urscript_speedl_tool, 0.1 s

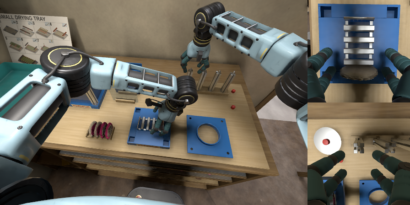R 172 411 488, 2 99 14, 99 0 -12, 43, tips 19 -30 131, 19 30 131, -19 30 131, -19 -30 131. L 18 520 278, -34 94 4, 11 0 99, 85, tips 19 51 131, 19 -51 131, -19 -50 132, -19 50 131. Base. Head 7 54. Camera 1463, 0 81 59, 100 0 0

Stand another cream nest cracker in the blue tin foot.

speedl(in_tool([0.000, 0.000, 0.000, 0.00, 0.00, 0.00]), a=5) # right
rq_move(155) # right
set_thumb([0.000, 0.000, 0.000]) # right
set_index([0.000, 0.000, 0.000]) # right
set_middle([0.000, 0.000, 0.000]) # right
set_ring([0.000, 0.000, 0.000]) # right
speedl(in_tool([0.011, -0.001, -0.024, 0.00, 0.00, 0.00]), a=5) # left
rq_move(58) # left
set_thumb([0.000, 0.000, 0.000]) # left
set_index([0.000, 0.000, 0.000]) # left
set_middle([0.000, 0.000, 0.000]) # left
set_ring([0.000, 0.000, 0.000]) # left
set_base([0.000, 0.000, 0.00])
set_head([0.00, 0.00])
